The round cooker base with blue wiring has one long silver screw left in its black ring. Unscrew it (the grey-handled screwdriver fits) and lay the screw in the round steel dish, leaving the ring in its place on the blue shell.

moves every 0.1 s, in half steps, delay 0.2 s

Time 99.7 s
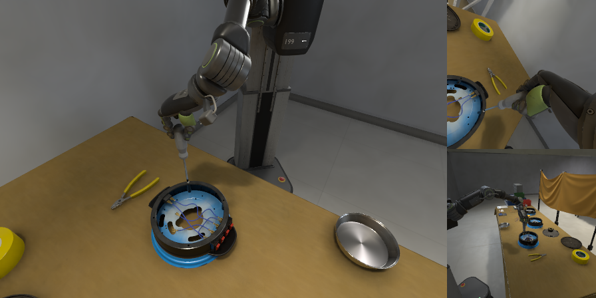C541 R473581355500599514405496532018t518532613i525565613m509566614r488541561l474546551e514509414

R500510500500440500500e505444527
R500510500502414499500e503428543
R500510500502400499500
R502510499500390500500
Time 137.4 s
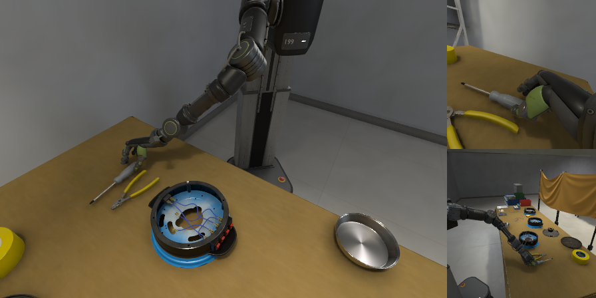C541 R419637385464581455413488548034t516524613i526573614m507576614r488546563l474544558e517557413

R499440503
R501462502
hold
R501496502
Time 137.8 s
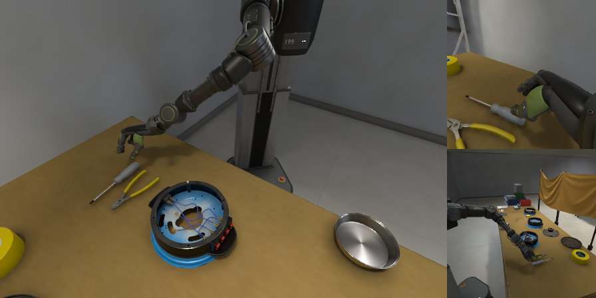C541 R419624385463581455413488548034t516524613i526573614m507576614r488546563l474544558e521549410

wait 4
Rt500497501i499507500m500496498
Rt500490501i497515499m499483489
Rt500481501i495521497m499475473
Rt500478500i496521496m500481467
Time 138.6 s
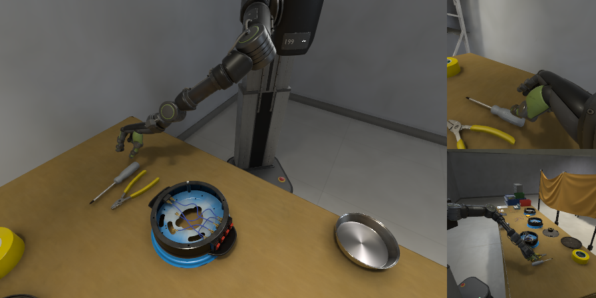C541 R419623385463581455413488548035t516523613i525574614m507575614r488546563l474544558e522547409

Rt500483499i495514496m501491470
Ri496507497m501498485
Rm500498494
Rm500500497
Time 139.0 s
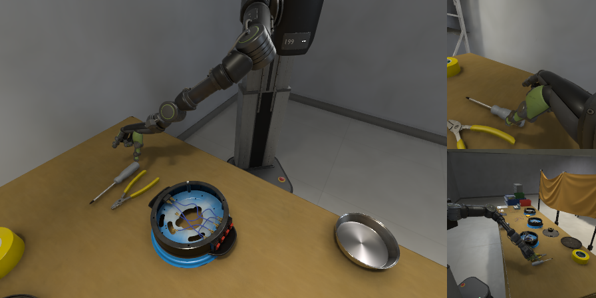C541 R419623385463581455413487548057t516501614i520598610m506550579r488546563l474544558e522547409

hold
R503498501t500502500i499497501m500501498
R516494492504494500500t500507500i500489497
R536492482510488496500t500510496i502482488
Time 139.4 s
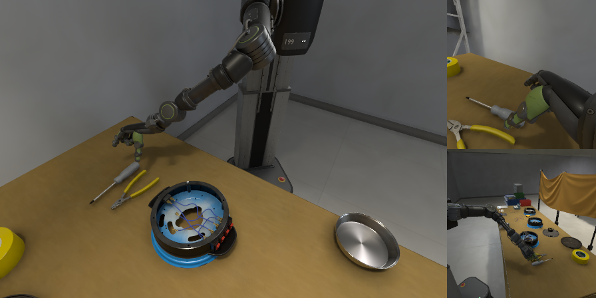C541 R419623385463581455413488548061t516498614i517600609m506550572r488546563l474544558e522547409

R554488473516482495500t500510493i502486488
R562488470519480493500t502511487i502491492
R564488466520480494500t502512487i501491498
R563488465520480494500t501511490i501490499
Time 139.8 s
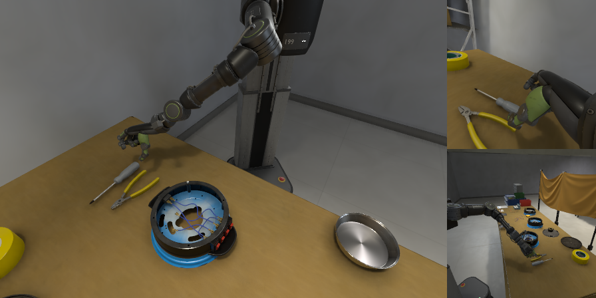C541 R425622382468584457410487541041t516508611i519582600m506550571r488546563l474544558e525544408

R564488466521478492500t501510495i501495499
R564488466521478492500t500510498i501495499
R565488468519478493500t500508500i500499500e487438506
R564488466519478493500t501504498i501494498m500500498r500500499l500500499e484444508
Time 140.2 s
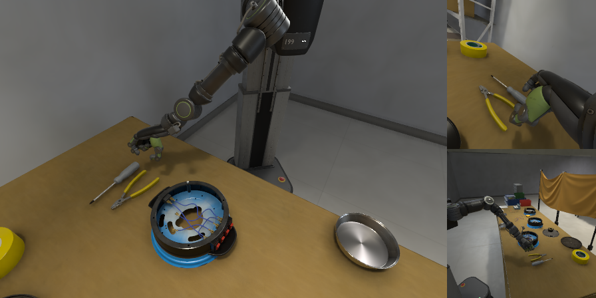C541 R439620375479592467404487524021t518524597i520572597m506550571r488546563l474544558e527532408

R566488465521478492500t500498500i500498500m500499500r500500501l500500501e478448509
R564488466521480492500t500501500m500500501l500500501e473450513
R564488466519480493500t500502501m500500501r500500501e470460512
R564488466519478493500t500504500e470466512
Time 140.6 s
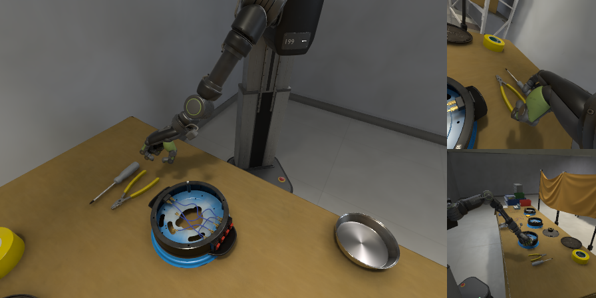C541 R452618368488597477401489508014t519528597i521568597m506550570r488546563l474544558e524520409

R564488466520478494500t500504498i500496499m500500499r500500499l500500499e473476510
R564490466520478494500t501511495i502490496m500500498r500500498l500500498e478482509
R562494468519480493500t500501500i500499500m500501500r500500499l501500500e480492506
R556502472516482492500i499504502m500500501r500500501l500500501
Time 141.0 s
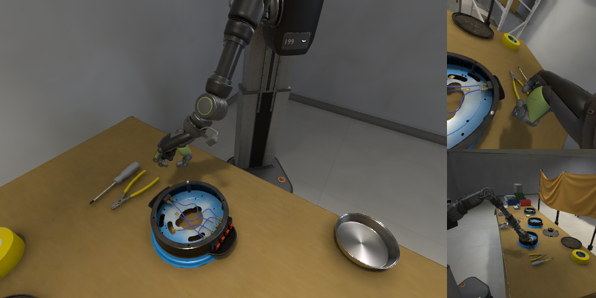C541 R464617361494599490400494492009t519533596i521566597m506550570r488546564l474544558e519513411

R539514483513488494500r500500501
R519522493
R507520500502498499500i500501500
hold
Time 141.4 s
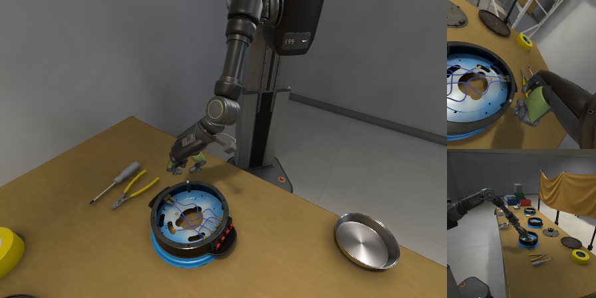C541 R474618356499600500402499482009t519533597i521568598m506550571r488546564l474544558e516513412

hold
hold
hold
hold
R500502500
